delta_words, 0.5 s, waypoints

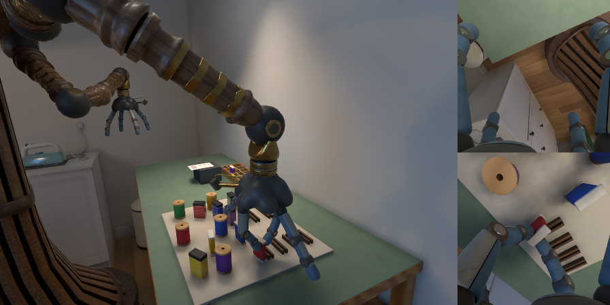R 61 346 505, -4 100 6, 81 0 58, 10, tips 0 -14 179, 145 0 159, 0 16 178, -145 0 159. L -550 156 1276, 0 100 0, 70 0 -71, 195, tips 0 110 179, 110 0 179, 0 -110 179, -110 0 179. Base. Camera 409, -1 24 97, 100 5 0

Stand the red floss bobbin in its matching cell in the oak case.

R up 53 close 10t500506498i484500511m500493496r516500512 L right 0 tipaway 0 B500500500
